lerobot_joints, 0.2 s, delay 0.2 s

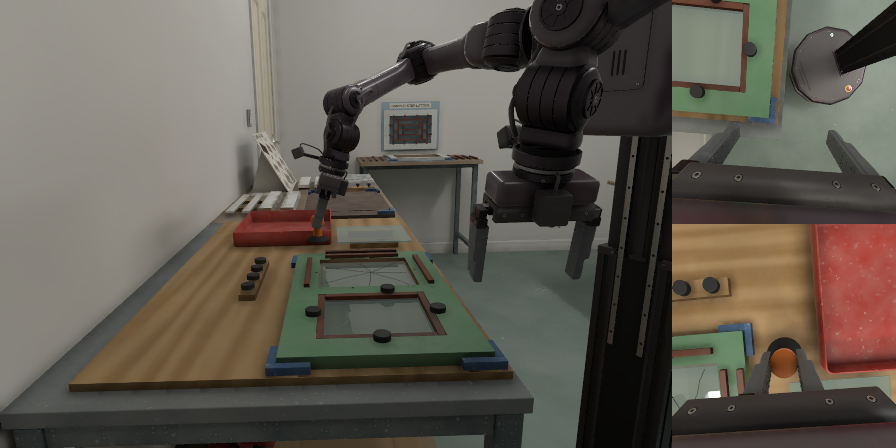R joints 101 93 -123 110 -56 -19 -52, 406 -472 89, 26 -13 -96, -43 -90 0, 30. L joints 112 39 -126 118 -54 12 51, 390 115 143, -9 -18 -98, -90 43 0, 110. Torso joints 832. Camera 833 484 330, -43 -87 -23, -89 45 -2
{"right_j1.pos": 101.2, "right_j2.pos": 92.9, "right_j3.pos": -122.6, "right_j4.pos": 110.1, "right_j5.pos": -56.3, "right_j6.pos": -18.9, "right_j7.pos": -51.5, "right_grip.pos": 27, "left_j1.pos": 111.6, "left_j2.pos": 38.7, "left_j3.pos": -126.4, "left_j4.pos": 118.2, "left_j5.pos": -53.7, "left_j6.pos": 11.8, "left_j7.pos": 50.8, "left_grip.pos": 100, "t1.pos": 832.3}

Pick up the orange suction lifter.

{"right_j1.pos": 99.6, "right_j2.pos": 87.1, "right_j3.pos": -120.4, "right_j4.pos": 118.5, "right_j5.pos": -60.6, "right_j6.pos": -23.0, "right_j7.pos": -37.6, "right_grip.pos": 0, "left_j1.pos": 111.6, "left_j2.pos": 38.7, "left_j3.pos": -126.4, "left_j4.pos": 118.1, "left_j5.pos": -53.7, "left_j6.pos": 11.8, "left_j7.pos": 50.8, "left_grip.pos": 100, "t1.pos": 832.3}
